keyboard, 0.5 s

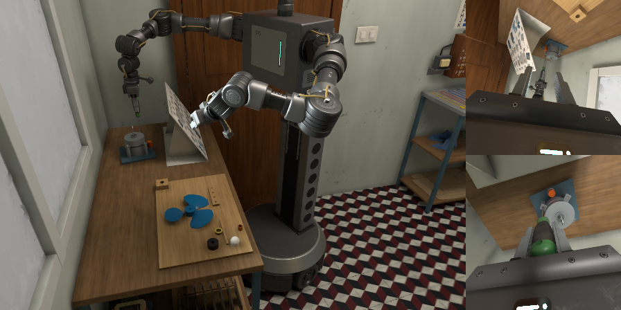R -460 618 1463, 0 100 1, 21 1 -98, 33. L -125 515 1069, -45 62 64, -82 0 -57, 40. Base. Camera 842, -1 52 86, 100 2 0

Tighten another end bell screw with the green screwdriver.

R> d2 r9 s2 q63 x13
